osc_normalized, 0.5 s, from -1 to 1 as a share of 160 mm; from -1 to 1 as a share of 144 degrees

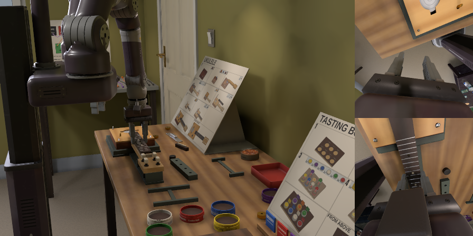R 240 103 79, 0 0 -100, 100 -1 0, 35. L 127 409 137, 0 0 -100, -54 -84 0, 50. Base. Camera -31 -1464 549, 25 94 -24, 96 -26 -3

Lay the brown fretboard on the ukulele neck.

[-0.006, 0.000, -0.060, 0.001, -0.002, 0.002, 1.00, 0.000, 0.000, 0.000, 0.000, 0.000, 0.000, -0.07, 0.000, 0.000, 0.000]
